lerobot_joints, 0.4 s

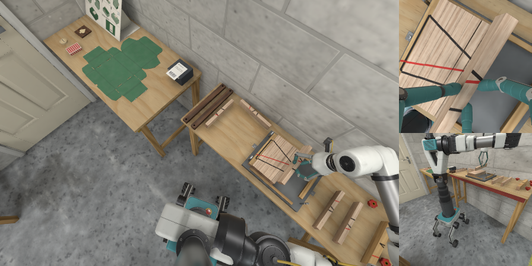R joints 94 88 -77 119 -81 90 -35, 410 -337 964, 13 15 -98, -38 -91 -19, 25, tips 0 -12 199, 18 12 200, -18 13 200. Torso joints 285. Base. Head 20 69. Camera 107 8 1785, 34 13 -93, 34 -94 -1
{"j1.pos": 94.2, "j2.pos": 87.8, "j3.pos": -76.8, "j4.pos": 118.9, "j5.pos": -81.0, "j6.pos": 90.0, "j7.pos": -35.2, "grip.pos": 14, "thumb_x.pos": 0.0, "thumb_y.pos": -12.3, "thumb_z.pos": 198.6, "index_x.pos": 18.3, "index_y.pos": 12.4, "index_z.pos": 199.8, "middle_x.pos": -17.7, "middle_y.pos": 12.7, "middle_z.pos": 200.1, "t1.pos": 285.4, "forward.pos": 0.0, "left.pos": 0.0, "turn_left.pos": 0.0, "pan.pos": 19.6, "tilt.pos": 68.6}

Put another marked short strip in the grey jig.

{"j1.pos": 88.5, "j2.pos": 94.3, "j3.pos": -80.3, "j4.pos": 119.2, "j5.pos": -83.0, "j6.pos": 80.8, "j7.pos": -41.5, "grip.pos": 6, "thumb_x.pos": 0.0, "thumb_y.pos": 17.4, "thumb_z.pos": 186.2, "index_x.pos": 6.7, "index_y.pos": -12.2, "index_z.pos": 192.1, "middle_x.pos": -6.3, "middle_y.pos": -12.2, "middle_z.pos": 192.5, "t1.pos": 285.4, "forward.pos": -0.2, "left.pos": -0.1, "turn_left.pos": 0.0, "pan.pos": 19.6, "tilt.pos": 68.6}
